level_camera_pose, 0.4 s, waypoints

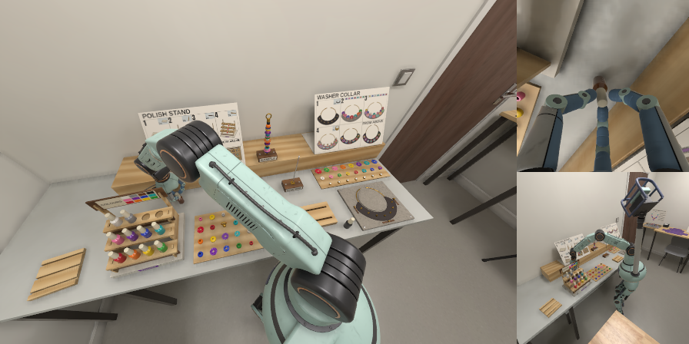R -390 684 461, -3 99 13, -24 -13 96, 21, tips 0 -19 146, 16 9 146, -16 9 146. Base. Head -43 49. Camera 1557, 0 75 66, 100 0 0
R403671365497599513476487596021t500500500i500500500m500500500 B500500500 E500500

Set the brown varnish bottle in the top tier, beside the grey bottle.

R403673365497599513476487596000t500508497i490494496m511495495 E501500
